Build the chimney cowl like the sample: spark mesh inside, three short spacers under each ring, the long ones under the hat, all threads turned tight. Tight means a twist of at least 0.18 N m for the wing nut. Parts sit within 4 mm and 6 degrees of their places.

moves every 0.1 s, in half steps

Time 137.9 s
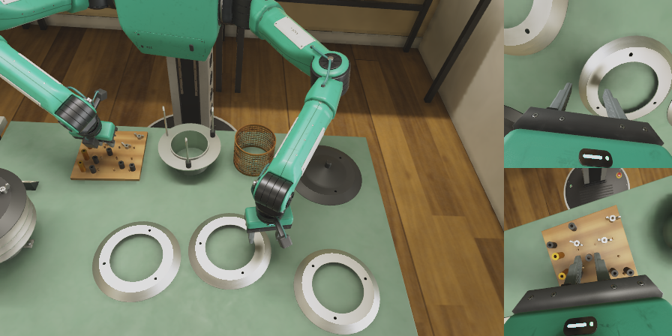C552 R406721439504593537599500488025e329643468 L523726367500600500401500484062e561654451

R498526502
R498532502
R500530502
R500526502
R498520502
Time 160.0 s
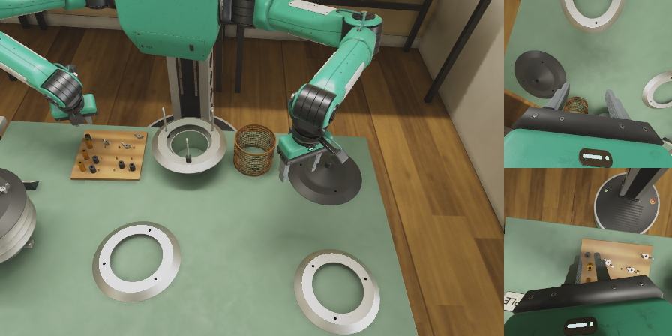C552 R387713451489593536595500530025e315643479 L538678386500600500411500455070e580635469

R492544505
R498522502
hold
hold
hold
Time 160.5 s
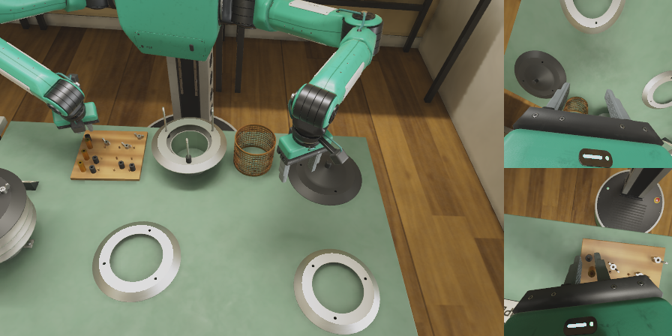C552 R386722452488593536595500531025e315646479 L538678386500600500411500455070e580635469

R500514500
R500528500
R500530500e504510494
R500526500
R500524502
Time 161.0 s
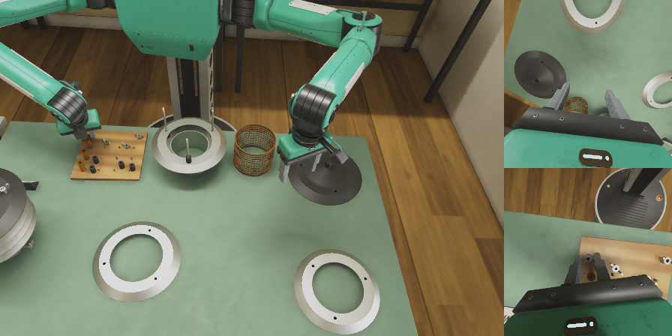C552 R386729451488593536595500531025e316649477 L538678386500600500411500455070e580635469

R498522502
R498512502
hold
R500500502
R500500502498500500475
hold
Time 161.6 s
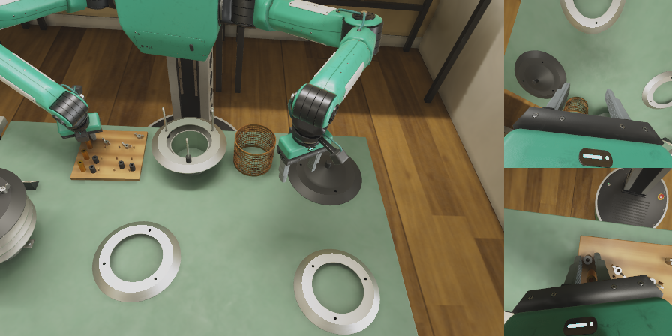C552 R386731451488593535595500531024e316651477 L539678386500600500411500455070e580635469

hold
hold
hold
hold
R498476502
R502454502
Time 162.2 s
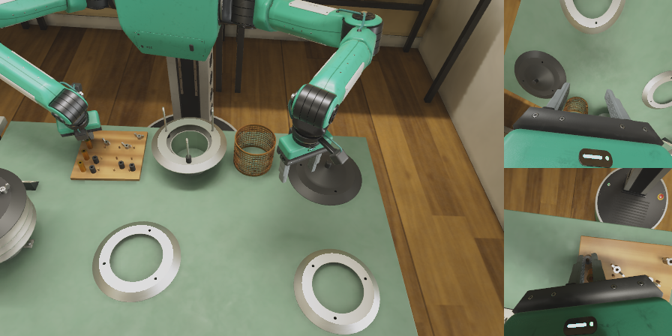C552 R386728451488593535595500531015e315650477 L538678386500600500411500455070e580635469

R518434501
R536422499500502500500e521462486
R558420498502504500500e538458473
R576428497502504500500e550464464
R582434496500504500500e557468462
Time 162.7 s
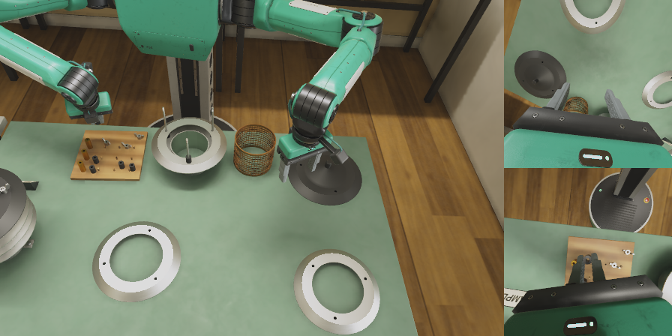C552 R401708451489593536596500529015e323640473 L539678386500600500411500455070e580635469

R582434496500504500500e560470464
R582434496500506498500e566468465
R582434498
R582434498500504500500
R582436498500506500500
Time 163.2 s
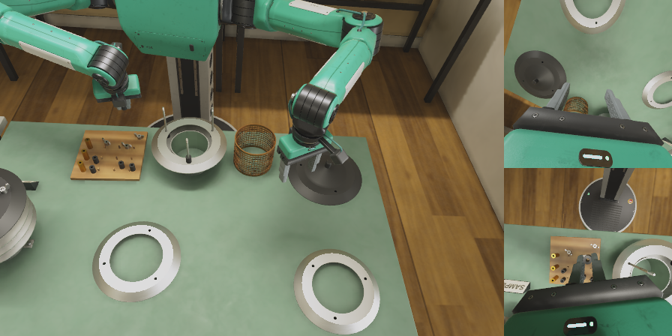C552 R424690449490593536597500524015e340631464 L539678386500600500411500455070e580635469

R584436496e575468477
R584440496500504500500e577468481
R590450498500506500500e583476480
R596460497500506498500e589482482
R600476495500506498500e593492481
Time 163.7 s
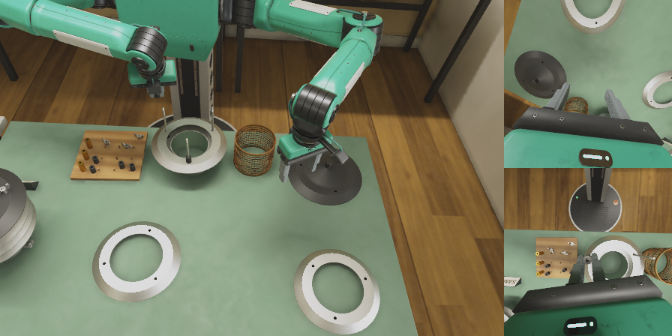C552 R450677448492593537598500520015e363622459 L539678386500600500411500455070e580635469

R602488495e599500483
R602500497500504500500e601508487
R602510497500506500500e602514491
R598514495
R590516496498504498500
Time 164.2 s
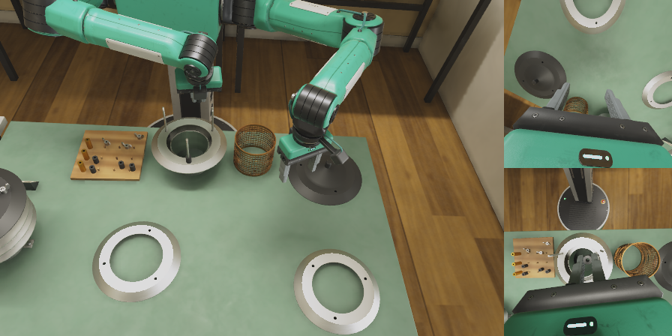C552 R478679446493592537599501516015e390624456 L539678386500600500411500455070e580635469

R564520498
R532522500
R510514501
hold
hold
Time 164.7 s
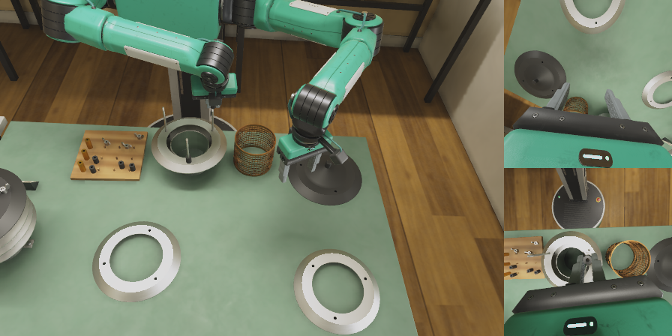C552 R485682446495593537599500515015e399627455 L538678386500600500411500455070e579635469

hold
hold
hold
hold
R497506512
R496512522
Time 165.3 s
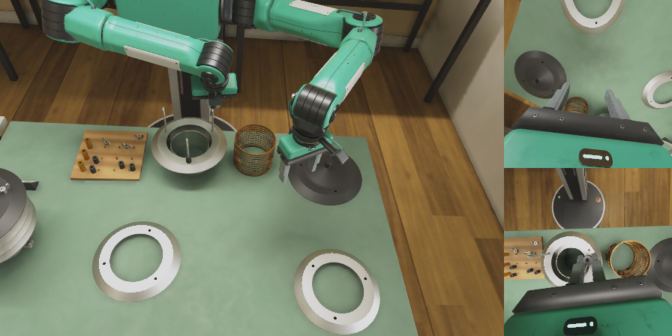C552 R485683446494593537599500515015e399628455 L539678386500600500411500455070e580635469

R495512520
R495510512
R496510506
R498514504
R500526502e506512498
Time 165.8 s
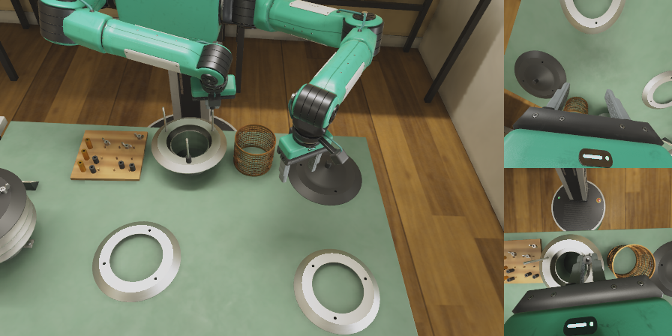C552 R485687449494593537599500515015e398629455 L539678386500600500411500455070e580635469

R498540502e508516495
R498558502
R498570502
R498570502
R498560504
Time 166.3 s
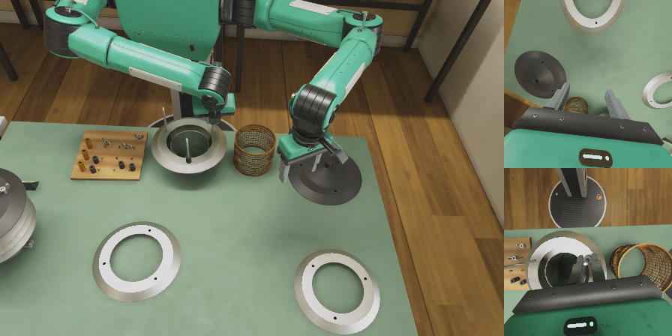C552 R485703449494593537599500515015e398637453 L539678386500600500411500455070e580635469

R498544504498502500500
R498526502
R498510502500500500500
hold
hold
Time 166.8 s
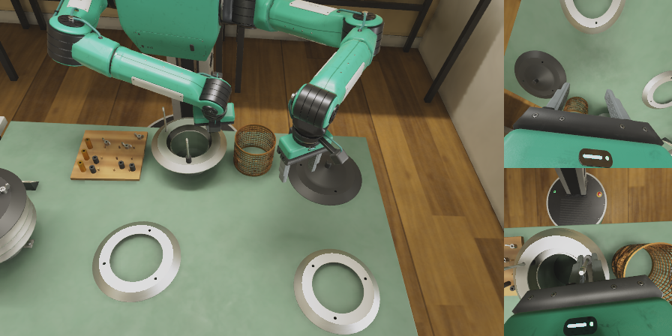C552 R485710449494593537599500514015e399641452 L539678386500600500411500455070e580635469

R498498502500500500511
hold
hold
hold
R500490494
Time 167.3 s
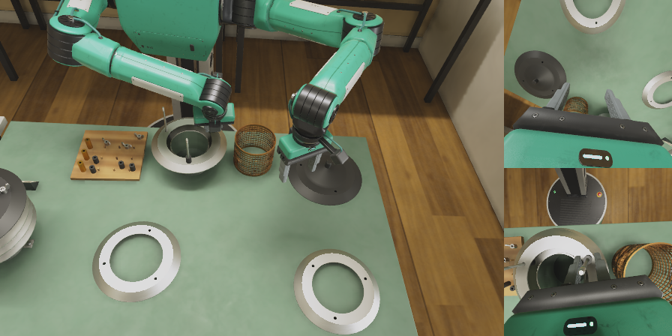C552 R485710449494593537599500514026e399641452 L539678386500600500411500455070e580635469

R500478478
R490464467500506500500e498482504
R471454462500516500500e476476502
R450456467500524500500e448476500
R428468479500530500500
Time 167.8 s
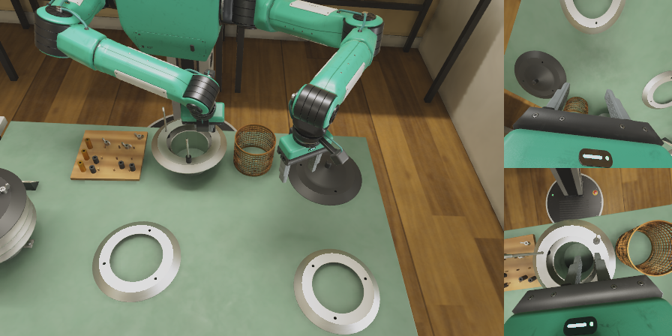C552 R477701440499593537600500501026e393636452 L539678386500600500411500455070e580635469

R421482484500534500500
R427498487500536500500
R425514487500540500500
R415524484500542500500
R407528482500544500500e403502517
